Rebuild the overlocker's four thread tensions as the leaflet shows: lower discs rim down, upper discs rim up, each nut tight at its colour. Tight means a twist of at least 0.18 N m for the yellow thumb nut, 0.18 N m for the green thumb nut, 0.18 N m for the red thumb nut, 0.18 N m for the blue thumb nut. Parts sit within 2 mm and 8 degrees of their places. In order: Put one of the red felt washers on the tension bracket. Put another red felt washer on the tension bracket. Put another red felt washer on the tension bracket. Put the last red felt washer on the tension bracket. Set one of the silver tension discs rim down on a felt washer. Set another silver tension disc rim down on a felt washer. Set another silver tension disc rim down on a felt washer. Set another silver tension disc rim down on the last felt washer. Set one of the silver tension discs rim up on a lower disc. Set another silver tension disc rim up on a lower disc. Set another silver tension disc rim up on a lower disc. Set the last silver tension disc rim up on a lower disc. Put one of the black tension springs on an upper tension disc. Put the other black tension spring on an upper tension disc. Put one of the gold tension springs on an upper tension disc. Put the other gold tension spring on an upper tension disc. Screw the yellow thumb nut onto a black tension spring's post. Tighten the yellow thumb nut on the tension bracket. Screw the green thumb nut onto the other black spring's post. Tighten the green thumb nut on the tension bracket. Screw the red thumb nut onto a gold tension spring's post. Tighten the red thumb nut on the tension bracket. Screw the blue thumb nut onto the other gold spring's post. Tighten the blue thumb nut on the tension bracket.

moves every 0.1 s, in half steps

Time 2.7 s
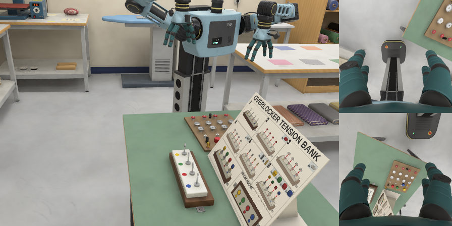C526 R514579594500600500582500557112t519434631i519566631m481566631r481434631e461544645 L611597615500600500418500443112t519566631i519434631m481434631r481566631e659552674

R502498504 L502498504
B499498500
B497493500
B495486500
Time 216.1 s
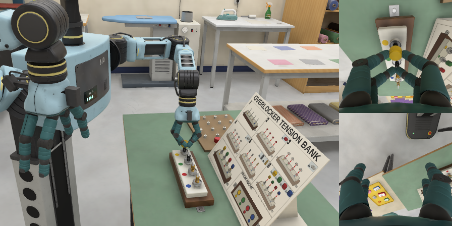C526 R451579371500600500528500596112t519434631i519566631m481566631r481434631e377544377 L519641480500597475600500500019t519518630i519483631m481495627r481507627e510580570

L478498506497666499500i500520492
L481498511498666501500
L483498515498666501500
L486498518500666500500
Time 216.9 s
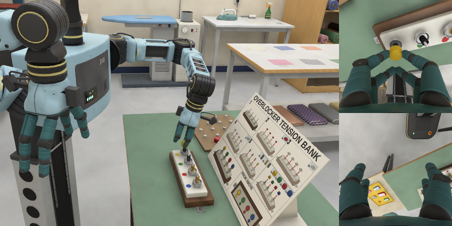C526 R451579371500600500528500596112t519434631i519566631m481566631r481434631e377544377 L515641485475597503488500401019t519518630i519483631m481495627r481507627e515580558

L508498521500664500500
L510498517500664500500
L514498516500664500500
L516498510500666500500
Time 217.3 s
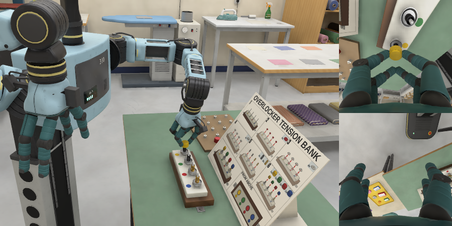C526 R450579371500600500528500596112t519434631i519566631m481566631r481434631e377544377 L517641488487597521415500447019t519518630i519483631m481495627r481507627e516579552

L517498508502666499500
L517498503502666499500
L517498499502664499500e498480505
L515498495500664500500e495478518
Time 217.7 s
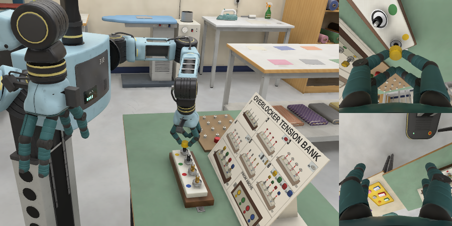C526 R450579371500600500528500596112t519434631i519566631m481566631r481434631e377544377 L520641488512597523410501543019t519518630i519483631m481495627r481507627e517577551

L514498491500664500500
L510498489500666500500
L507498486502658499500t500491497i500515494m500506497r500494497
L504498489502620499500t500497499i500505498m500502499r500498499
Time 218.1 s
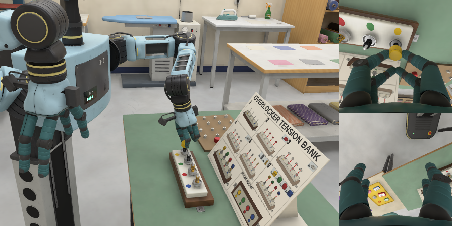C526 R450579371500600500528500596112t519434631i519566631m481566631r481434631e377544377 L523641485525597506476500597019t519518630i519482631m481495627r481507627e515574556

L502498495500574500500t500501500i500499500m500499500r500501500
Lt500504500i500497500m500497500r500503500
L500498500500514500500t500505500i500496500m500495500r500505500
Lt500507500i500495499m500488502r500511502
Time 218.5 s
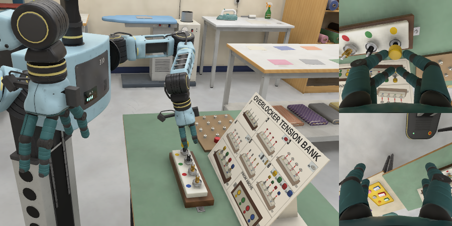C526 R451579371500600500528500596112t519434631i519566631m481566631r481434631e377544377 L523641484526597500498500600027t519522630i519479631m481491627r481510627e514574559

Lt500503501i500497500m500487503r500512503
Lm500488503r500511503
Lr500507502
L497498504500492500500m500495501r500504501
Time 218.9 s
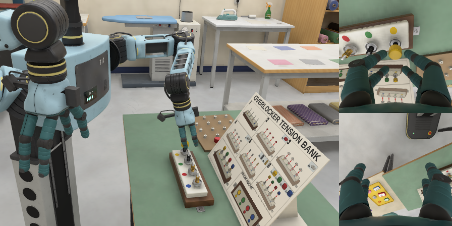C526 R450579371500600500528500596112t519434631i519566631m481566631r481434631e377544377 L523641484526597500499500600032t519524631i519476631m481478630r481522631e514573559

L497494508500450500500t499500500
L495490513498402501500m500498501
L492488517498364501500
L488488517500346500500r500501500e512504459
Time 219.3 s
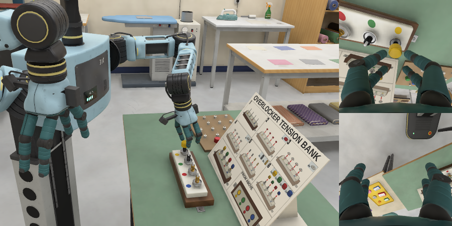C526 R450579371500600500528500596112t519434631i519566631m481566631r481434631e377544377 L522639486522597512451500587032t518524631i519476631m481476631r481523631e515574556

L485492516500338500500e510508460
Re501494502 L482494513502336499500e507508468
L480498509502336499500e507514481
L479500508502336499500e503514492
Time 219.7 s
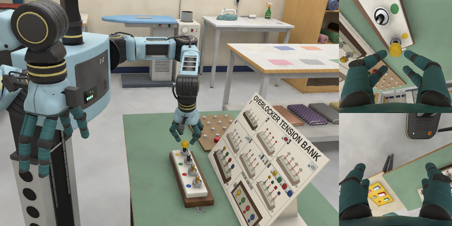C526 R450579371500600500528500596112t519434631i519566631m481566631r481434631e377543377 L519639488504597525401500516032t518524631i519476631m481476631r481524631e517575551

L479498501500336500500
L480498496500336500500
L481500493500336500500
L484500490500336500500
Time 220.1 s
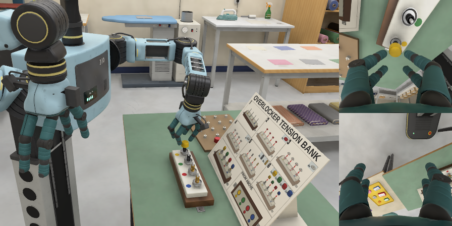C526 R450579371500600500528500596112t519434631i519566631m481566631r481434631e377544377 L516639487485597521418500442032t518524631i519476631m481476631r481524631e516578552

L488500488500336500500
L490498485500336500500e487502544
L495498485501336502500
L499498485501336502500
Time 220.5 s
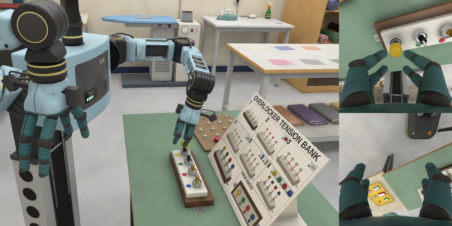C526 R450579371500600500528500596112t519434631i519566631m481566631r481434631e377544377 L515639484475597502494500400032t518524631i519476631m481476631r481524631e514579559

L504498485498336501500
L508500485498336501500
L512500488498338501500
L515498489498338501500
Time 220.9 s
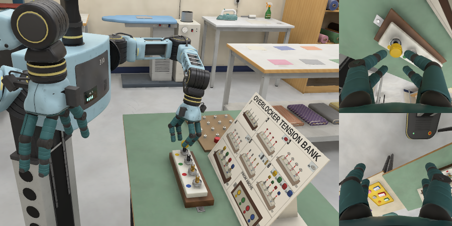C526 R450579371500600500528500596112t519434631i519566631m481566631r481434631e377544377 L516639481483597482574500432032t518524631i519476631m481476631r481524631e511579567

L516498492498336501500e487490528
L516498497498336501500
L517502503498336501500
L516506506498336501500
